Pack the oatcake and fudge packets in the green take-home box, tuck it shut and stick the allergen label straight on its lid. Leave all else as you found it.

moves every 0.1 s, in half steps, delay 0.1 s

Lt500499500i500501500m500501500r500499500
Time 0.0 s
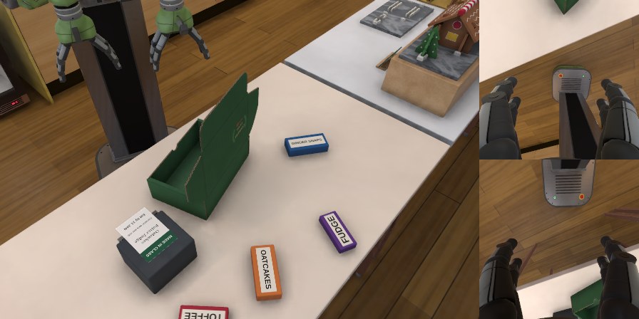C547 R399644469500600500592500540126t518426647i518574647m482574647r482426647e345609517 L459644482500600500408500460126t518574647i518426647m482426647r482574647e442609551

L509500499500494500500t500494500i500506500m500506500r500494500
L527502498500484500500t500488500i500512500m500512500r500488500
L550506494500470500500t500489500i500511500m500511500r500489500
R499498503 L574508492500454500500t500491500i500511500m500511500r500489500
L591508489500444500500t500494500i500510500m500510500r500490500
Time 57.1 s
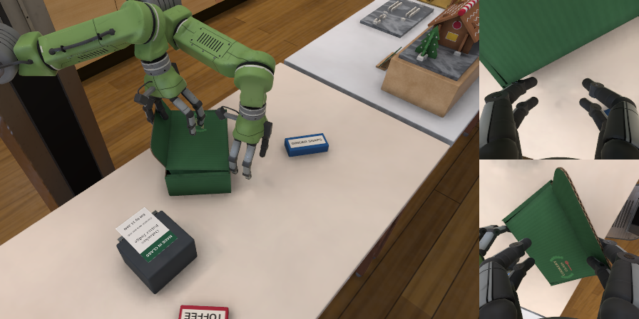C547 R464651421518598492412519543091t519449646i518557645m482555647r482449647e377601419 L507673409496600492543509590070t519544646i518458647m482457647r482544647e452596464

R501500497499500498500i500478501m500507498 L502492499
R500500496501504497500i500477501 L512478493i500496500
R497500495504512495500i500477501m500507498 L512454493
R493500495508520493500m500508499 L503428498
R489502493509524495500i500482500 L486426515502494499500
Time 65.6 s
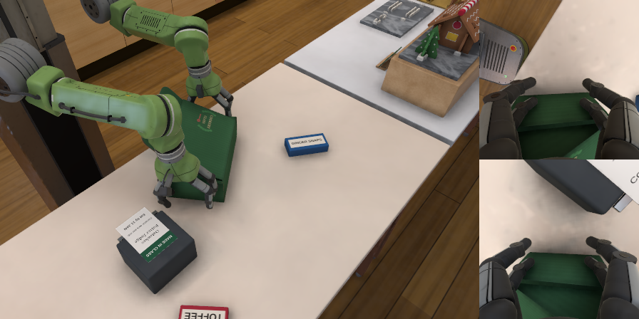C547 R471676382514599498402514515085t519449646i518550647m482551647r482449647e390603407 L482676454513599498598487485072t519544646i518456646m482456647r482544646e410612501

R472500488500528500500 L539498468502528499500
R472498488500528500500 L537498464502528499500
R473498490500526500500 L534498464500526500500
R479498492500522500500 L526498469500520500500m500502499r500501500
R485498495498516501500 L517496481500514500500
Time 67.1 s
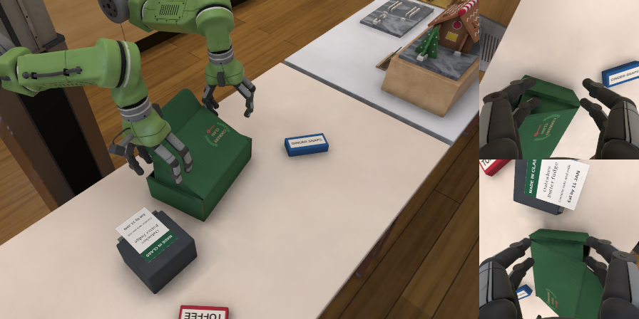C547 R459650385518598491411520541085t519449646i518550647m482555646r482449647e377601411 L496657441512599498599488492072t519544646i518456646m482466647r482544646e426605488

R486490587496506489500m500492502 L483502447496436509500m500481500
R487494581496508489500m500488502 L486504452499436505500m500476500
R495498570497508490500m500487502 L490504455499434505500i500489500
R503504556497506495500m500489501 L493508460499436505500i500485501m500493500
R514506543m500492501 L494510462499436505500i500484501m500499500
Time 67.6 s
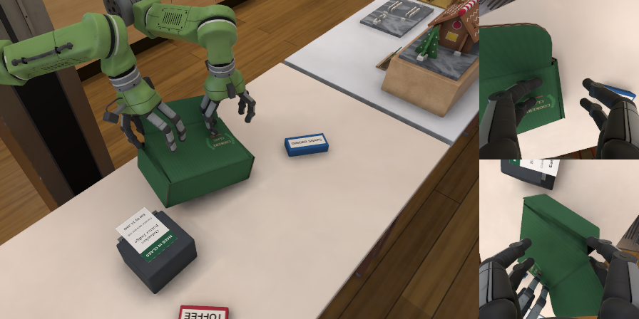C547 R456648404527595487413530540086t519449646i518551647m482552646r482449647e364604417 L494657429506600500587495549062t519544646i518466645m482452646r482544646e433604480

R521508532m500493501e515498503 L494510462497438506500i500482501m500504500
R524508525i500499500e517496502 L495512464497440506500i500480501
R523506519501502497500 L494512469498446504500i500479501
R514500513i500497500 L491512477499460503500i500480501m500502500
Ri500498500m500495500 L491510484499474503500i500481501
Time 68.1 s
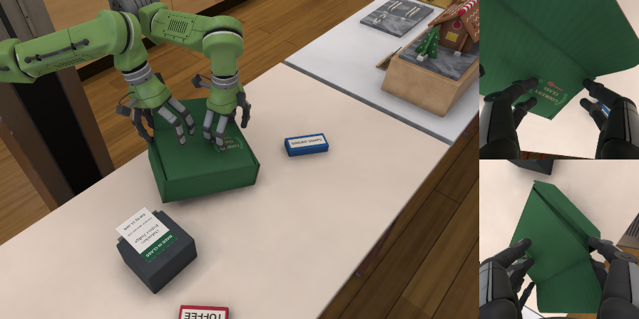C547 R460651411528595486414531540087t519449646i518552647m482550647r482449647e366604418 L494658419501600500551500586070t519544646i518458645m482455646r482544646e438603473

Rm500496500 L493510492500486500500i500486501
Li500496500m500502500r500498500
Rm500497500 L495508503t500491500i500514501m500510500r500490500
Lt500483499i500528499m500521498r500479498
R500498500m500498500 Lt500476497i500540495m500530494r500470494
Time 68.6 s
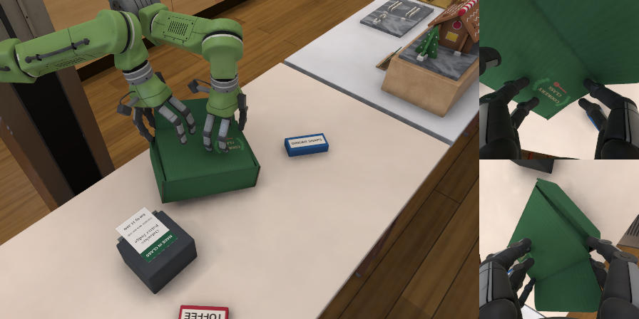C547 R460651411528595486414531540086t519449646i518551647m482549647r482449647e367604418 L493658417500600500543500590079t518542646i518447646m482461646r482539646e439602471

R495506499502500496500m500498500 Lt500488498i500530496m500515497r500484497
R488514495505500493500 Lt500501500i500510499m500499501r500501500
R483520494506500490500m500498500 Lt500506503i500492503m500487504r500513504
R481522495506500487500m500499500 Lt500513503i500484503m500483503r500517503
R485518497505500488500 Lt500520503i500483502m500482502r500518502
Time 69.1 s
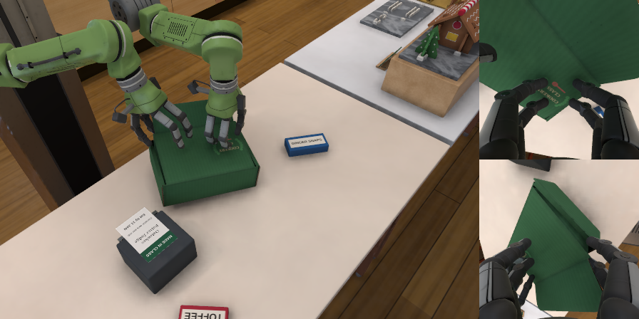C547 R458654410534593489416535541086t519449646i518551647m482549647r482449647e362606417 L493659418500600500543500590040t518529645i518472646m482473646r482527646e439603472

R492510498 Lt500521501i500486501m500486501r500514501
Rm500500501 Lt500517500r500509500
Rm500501500 Lt500511499i500496500
L499500503500500500500t500505499
Lt500501500
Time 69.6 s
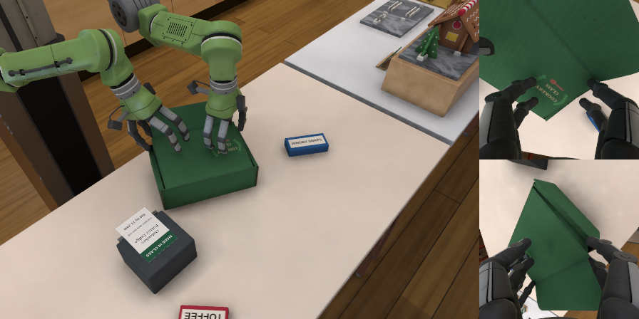C547 R457656410538592490418538542086t519449646i518551647m482551647r482449647e357607417 L493659418500600501543499590080t518552647i518456647m482457647r482544647e439603472

L498498501t500498500
Lt500496500
R494504501501500497500 Lt500495500
R490512499503500494500 Lt500494500
R484514500502500492500 Lt500494500
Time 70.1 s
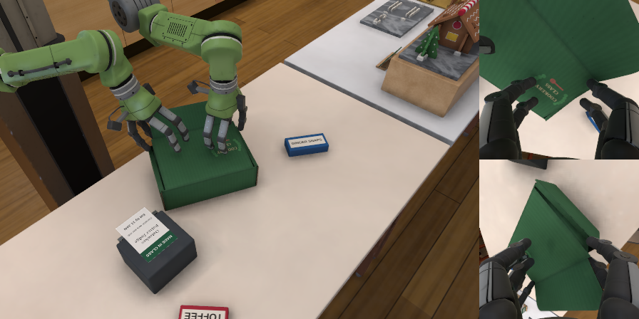C547 R457657410539592491418539542086t519449646i518551647m482551647r482449647e356607417 L493659418500600501543499590077t518549646i518456647m482456647r482544647e439603472

R480514502502502492500 Lt500495500
R478510506 Lt500496500
R477504509501500497500 Lt500497500
R471500510
R466498509m500501500
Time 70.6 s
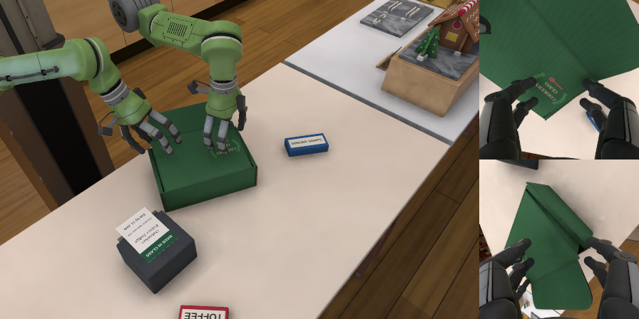C547 R451659411544590492420543543086t519449646i518551647m482551647r482449647e346608418 L493659418500600501543499590071t519543646i518456647m482456647r482544647e439603472

R465498507
R466498506
R477500504
hold
Lt500501500
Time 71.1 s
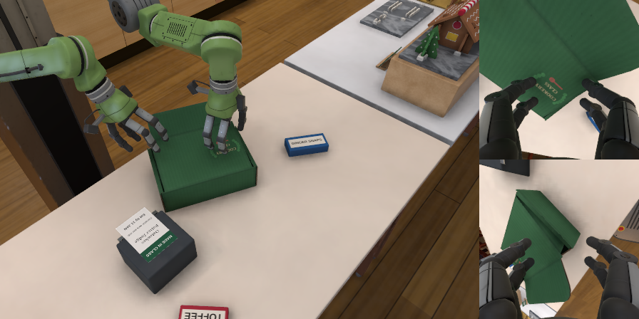C547 R444659412544590492420543543086t519449646i518551647m482551647r482449647e340607417 L493659418500600501543499590071t519543646i518456647m482456647r482544647e439603472

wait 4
R499500503 Lt500501501
hold
hold
Lt500502500
hold
R498494501 L500496500
R500480500 L502486492
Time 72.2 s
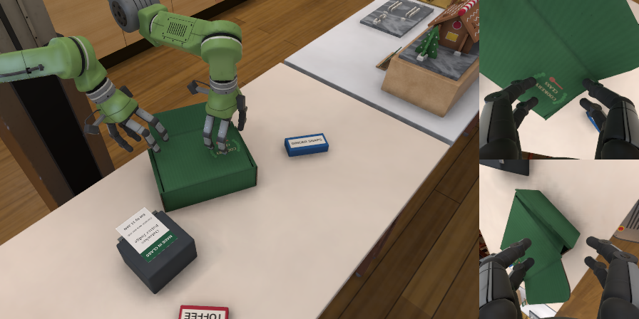C547 R444659412544590492420543543086t519449646i518551647m482551647r482449647e340607417 L493659418500600501543499590072t519544647i518456647m482456647r482544647e439603471

R499462498501500502500 L507472480t500500499
R500436496499500503500 L512458470t500499500
R500416493499500503500 L516446468t500499500
R500406493500500504500 L519432477
R501400495500500504500 L523424491
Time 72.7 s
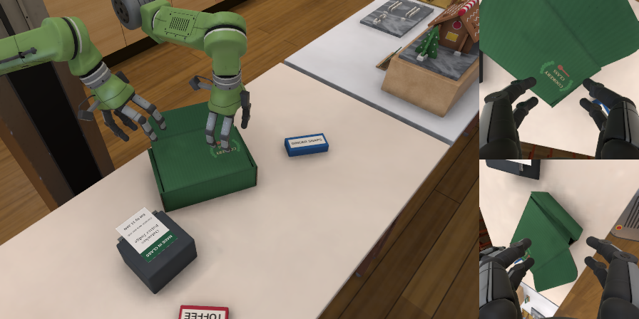C547 R444646411542590492420541543086t519449646i518551647m482551647r482449647e342604418 L496651412500600501543499590072t519544647i518456647m482456647r482544647e442598466

R503396494499500505500 L526424513498502501500
R515404489499500510500 L527430526
R547428482498502517500 L520448526500502500500
R574452473499502522500 L512468516
R584470469499500522500 L507486508
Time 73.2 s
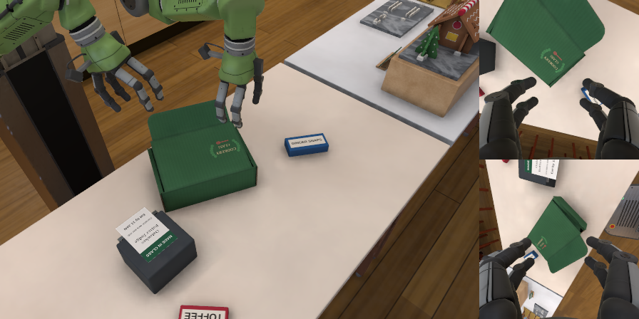C547 R449623408535593492417535543086t519449646i518551647m482551647r482449647e357596417 L502632414500600500544500590072t519544647i518456647m482456647r482544647e448589465

R577480473498500520500
R556486481497500515500
R532488488499500510500
R509494495
R498498501
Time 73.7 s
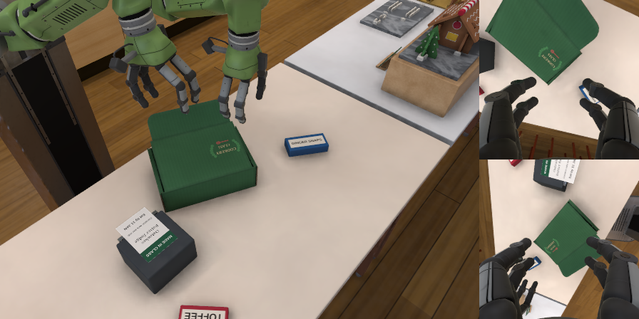C547 R466617401518598491412520543086t519449646i518551647m482551647r482449647e383585415 L504631415500600500544500590072t519544647i518456647m482456647r482544647e448588465

hold
hold
hold
hold
R500500500 L500500500
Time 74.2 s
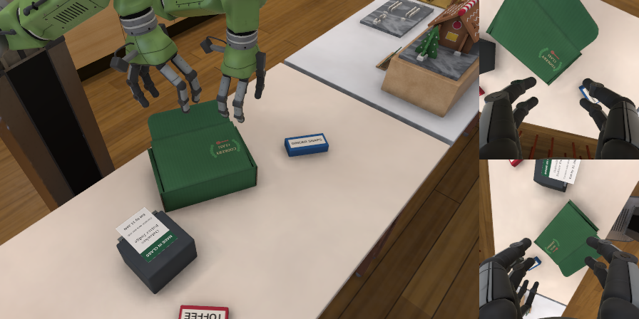C547 R466617401519598491412521543086t519449646i518551647m482551647r482449647e384585415 L503631415500600500544500590072t519544647i518456647m482456647r482544647e448588465

hold
R497500499
hold
L499500503
hold
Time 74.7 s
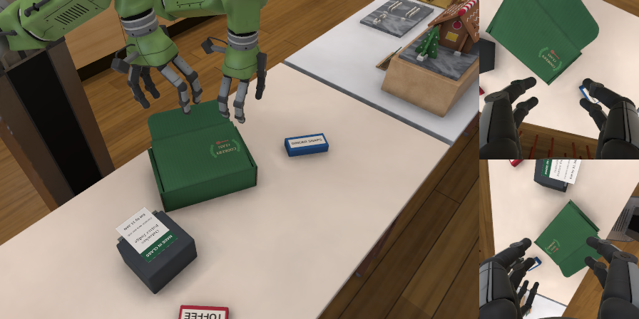C547 R467618401519598491412521543086t519449646i518551647m482551647r482449647e384585415 L503631415500600500544500590072t519544647i518456647m482456647r482544647e448588465

L498498501 B500503497
B500509490
B499518480
B499527470
B499535461
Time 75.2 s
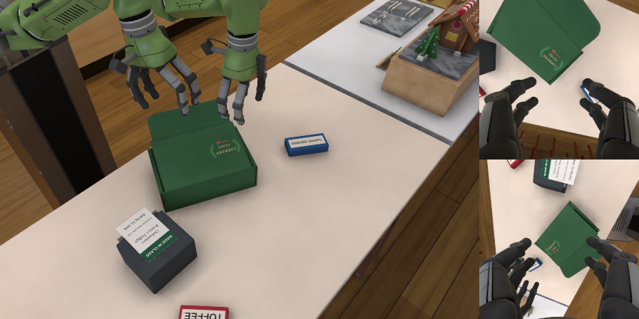C547 R466618400518598491413521546086t519449646i518551647m482551647r482449647e384585417 L503631413500600501547499588072t519544647i518456647m482456647r482544647e450588466

B500543453
B500549446
B500554440
B500557435
B501560432
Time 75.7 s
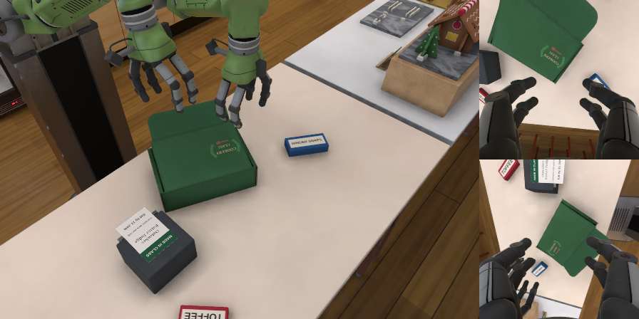C547 R465617404516598487423521561086t519449646i518551647m482551647r482449647e387585434 L504631410500600500562500578072t519544647i518456647m482456647r482544647e461588470

B501563430
B501564429
B501563430
B501561432
B501558435
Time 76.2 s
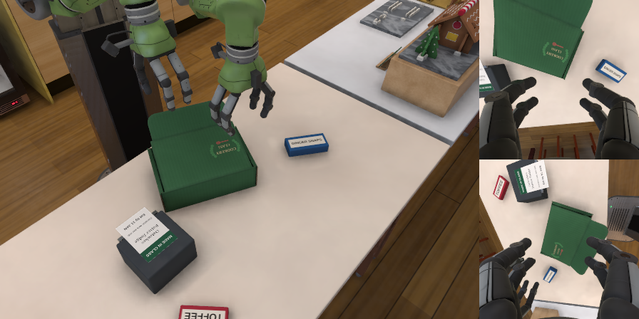C547 R464617408512598483443521580086t519449646i518551647m482551647r482449647e399585461 L503631402500600500582500558072t519544647i518456647m482456647r482544647e480588473

B500553440
B500548446
B500542453
R494498501 B500535461
B499526470
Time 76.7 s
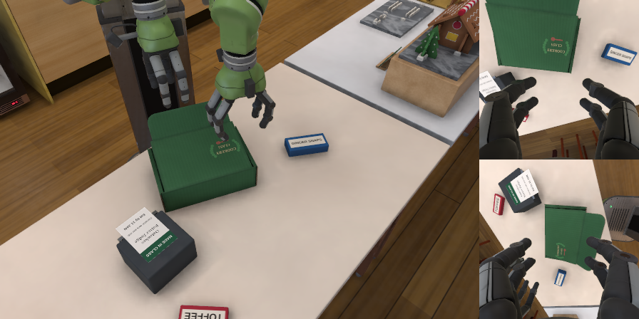C547 R465617410508598481460521589086t519449646i518551647m482551647r482449647e409585473 L502631398500600500591500541072t519544647i518456647m482456647r482544647e491588471

B499518479
B499510489
hold
hold
hold
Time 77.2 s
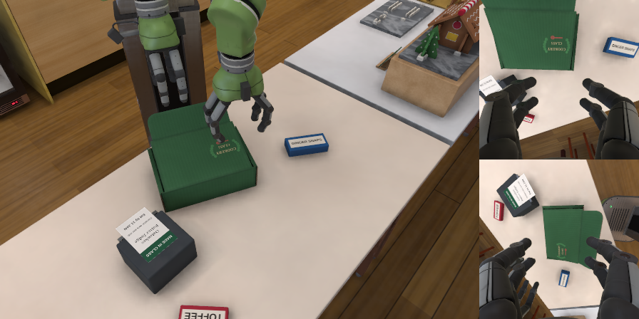C547 R465617411507598481466521592086t519449646i518551647m482551647r482449647e413585478 L501631396500600500594500535072t519544647i518456647m482456647r482544647e495588471

hold
hold
hold
R503510512496502498500 L499514503
R501524522493506495500 L497536502
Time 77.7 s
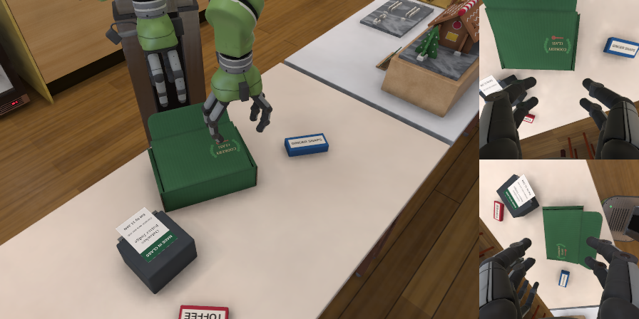C547 R464617411507598481466521592086t519449646i518551647m482551647r482449647e413585478 L500631396500600500594500535072t519544647i518456647m482456647r482544647e495588471

R501544534489512493500 L494562501
R505558544485514490500 L493580500
R511568547485512490500 L492594502
R518570543486508492500 L494594501
R525566532491500496500 L496582500
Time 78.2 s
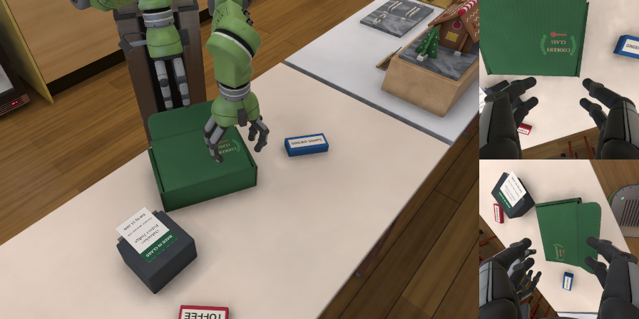C547 R466630420511595469476533591086t519449646i518551647m482551647r482449647e406597489 L499649396500600501594500535072t519544647i518456647m482456647r482544647e494595472

R529558518497494502500 L497562499
R526544508499492503500 L498542501
R517534506501492502500 L498530501
R508526507501492502500
R505526509499490503500 L499508505
